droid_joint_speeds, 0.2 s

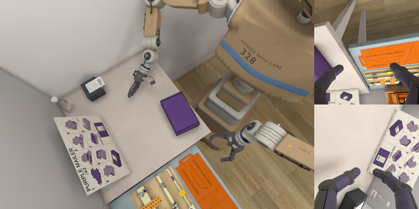R joints 72 74 -114 105 10 -28 76, 496 -432 103, 82 5 -56, 53 27 80, 23, tips 0 -20 146, 0 20 147. L joints 76 22 -92 111 -72 -43 57, 419 98 94, 46 -19 -86, 40 92 1, 90, tips 0 54 146, 0 -53 147. Torso joints 503. Base. Camera 627 -23 971, -20 -28 -94, -68 73 -7

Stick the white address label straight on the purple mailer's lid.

[0.04, 0.07, -0.44, -0.52, 0.66, 0.36, 0.34, 0.81, 0.000, 0.000, 0.000, 0.000, 0.000, 0.000, 0.02, 0.00, 0.01, 0.02, -0.03, 0.02, 0.03, 0.29, 0.000, 0.000, 0.000, 0.000, 0.000, 0.000, -0.009, 0.000, 0.000, 0.00]
